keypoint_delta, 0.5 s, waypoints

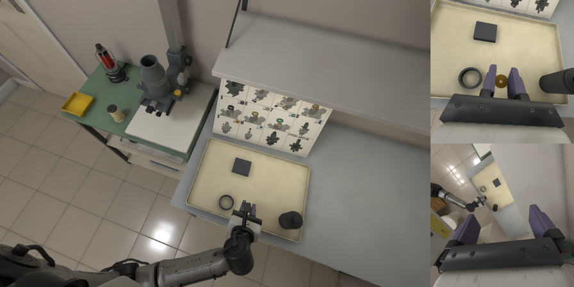R 144 106 308, -12 99 12, 61 -2 79, 94. L 111 721 78, 28 58 77, 94 0 -34, 24. Base. Head 24 66. Camera 816, 0 91 41, 100 0 0

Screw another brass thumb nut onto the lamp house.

R500500499 L500500500478500508522500492 B495554435
